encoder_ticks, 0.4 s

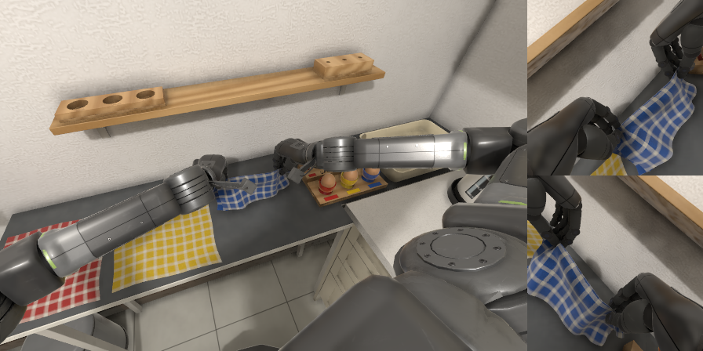R joints 48 88 -71 123 24 -34 67, 437 -367 91, 30 2 -95, 95 8 30, 0, tips 15 39 126, 22 53 126, 4 50 127, -12 47 122, -27 49 109. L joints 73 1 -89 88 25 -60 66, 476 -198 101, 24 -17 -96, -78 55 -29, 0, tips 17 -52 119, 22 -65 125, 4 -56 124, -13 -57 122, -27 -59 109. Torso joints 382. Base. Head -34 46. Camera 58 -49 574, 57 -39 -72, -57 -82 0
2595,3044,1246,3444,2321,1662,2808,0,15,39,126,22,53,126,4,50,127,-12,47,122,-27,49,109,2875,2058,1033,3055,2333,1362,2797,0,17,-52,119,22,-65,125,4,-56,124,-13,-57,122,-27,-59,109,382,0,0,2048,1656,2569

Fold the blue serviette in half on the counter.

2546,3061,1218,3475,2142,1674,2961,0,17,59,119,20,43,122,4,43,123,-12,47,122,-27,49,109,2829,2079,1014,3110,2242,1347,2846,0,19,-70,109,20,-49,120,5,-49,120,-13,-57,122,-27,-59,109,382,0,0,2048,1655,2568
